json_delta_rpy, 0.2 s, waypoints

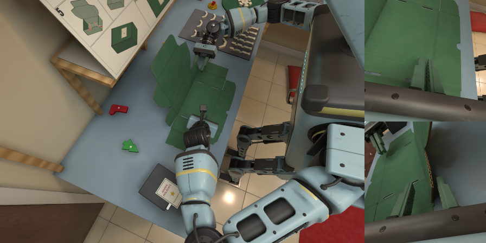R 495 -169 33, 0 92 -39, 96 -12 -27, 40. L 367 83 45, -1 -77 -64, -100 1 1, 5. Base. Camera 369 444 726, 12 -40 -91, -93 -38 5

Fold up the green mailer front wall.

{"right": {"position": {"x": -1.0, "y": -24.9, "z": 9.3}, "rotation": {"roll": -1.5, "pitch": -0.5, "yaw": 0.0}}, "left": {"position": {"x": -19.0, "y": -21.2, "z": 6.3}, "rotation": {"roll": 8.5, "pitch": 0.0, "yaw": 0.0}, "grip": 0.00}, "base": {"forward": -0.1, "left": 0.1, "turn_left": 0.0}}
